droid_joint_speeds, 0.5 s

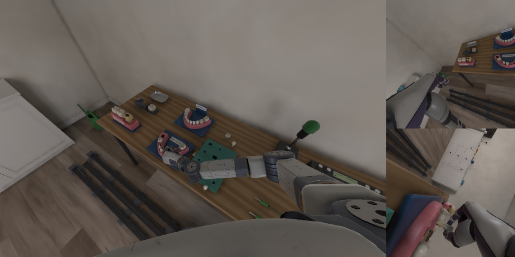R joints 40 26 -91 93 -42 -39 17, 540 28 100, 94 -6 -33, 4 100 -5, 4, tips 16 34 124, 16 60 125, 7 45 64, -10 43 57, -22 42 52. L joints -26 76 69 123 87 -97 20, 372 457 498, 0 0 -100, -100 0 0, 96, tips 15 12 123, 21 -106 124, 4 -106 125, -13 -107 122, -28 -104 102. Torso joints 797. Base. Head -11 50. Camera 126 -15 744, 64 -12 -76, -19 -98 0

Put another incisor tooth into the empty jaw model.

[-0.03, -0.04, -0.02, -0.11, -0.09, 0.01, 0.07, 1.00, 0.000, 0.000, 0.000, 0.000, 0.000, 0.000, 0.000, 0.000, 0.000, 0.000, 0.000, 0.000, 0.000, 0.000, 0.000, 0.00, 0.00, 0.00, 0.00, 0.00, 0.00, 0.00, 0.00, 0.000, 0.000, 0.000, 0.000, 0.000, 0.000, 0.000, 0.000, 0.000, 0.000, 0.000, 0.000, 0.000, 0.000, 0.000, -0.001, 0.000, 0.000, 0.000, 0.00, 0.00]
